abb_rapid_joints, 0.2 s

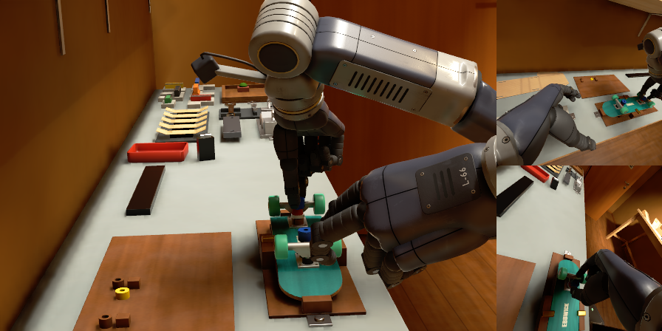R joints -42 46 36 72 -66 -115 91, 497 -164 64, 1 0 -100, -20 -98 0, 11, tips 15 29 124, 15 65 125, 6 44 74, -10 40 66, -21 39 60. L joints -96 4 122 126 43 -90 11, 406 152 121, 10 -70 -70, -99 -14 0, 91, tips 15 6 124, 24 -100 125, 6 -101 125, -10 -40 66, -21 -39 59. Torso joints 559. Base. Camera 459 705 331, 11 -96 -26, -99 -11 -3
T_ROB_R: MoveAbsJ [-41.6,46.2,36.2,72.0,-66.4,-115.3,90.9], vmax, fine, tool0;
T_ROB_R: g_MoveTo 10.7;
T_ROB_R: Set_thumb [14.8,28.5,124.1];
T_ROB_R: Set_index [15.1,64.8,125.4];
T_ROB_R: Set_middle [6.5,43.6,73.8];
T_ROB_R: Set_ring [-9.8,40.0,65.9];
T_ROB_R: Set_little [-21.2,38.8,59.6];
T_ROB_L: MoveAbsJ [-96.3,4.4,121.7,125.8,43.2,-89.9,11.1], vmax, fine, tool0;
T_ROB_L: g_MoveTo 91.2;
T_ROB_L: Set_thumb [15.2,6.2,124.0];
T_ROB_L: Set_index [24.1,-99.5,125.3];
T_ROB_L: Set_middle [5.9,-100.5,125.3];
T_ROB_L: Set_ring [-9.9,-40.3,66.1];
T_ROB_L: Set_little [-21.1,-39.3,59.4];
Set_torso [558.7];
Set_base [0.0,0.0,0.0];

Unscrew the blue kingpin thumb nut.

T_ROB_R: MoveAbsJ [-43.4,55.1,50.3,63.5,-77.2,-115.3,103.8], vmax, fine, tool0;
T_ROB_R: g_MoveTo 8.2;
T_ROB_R: Set_thumb [14.8,27.5,124.1];
T_ROB_R: Set_index [15.1,59.8,125.4];
T_ROB_R: Set_middle [6.4,43.7,74.0];
T_ROB_R: Set_ring [-9.9,39.9,65.9];
T_ROB_R: Set_little [-21.5,39.7,59.1];
T_ROB_L: MoveAbsJ [-96.3,4.5,121.7,125.8,43.1,-89.9,11.0], vmax, fine, tool0;
T_ROB_L: g_MoveTo 91.4;
T_ROB_L: Set_thumb [15.0,7.3,124.0];
T_ROB_L: Set_middle [5.9,-100.3,125.3];
T_ROB_L: Set_ring [-9.9,-40.3,66.5];
T_ROB_L: Set_little [-21.2,-39.0,59.8];
